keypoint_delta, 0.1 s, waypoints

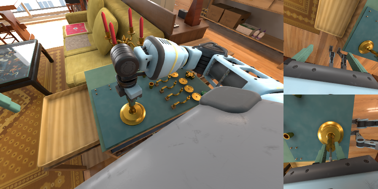R -49 390 252, 0 100 0, 57 0 -82, 27. L -370 227 94, 0 100 0, 85 0 53, 110. Base. Head -32 54. Camera 533, 0 81 59, 100 0 0

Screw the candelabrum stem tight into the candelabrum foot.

R500498499493500509507500492 L501500500500500500500499500 B500500501 E501500
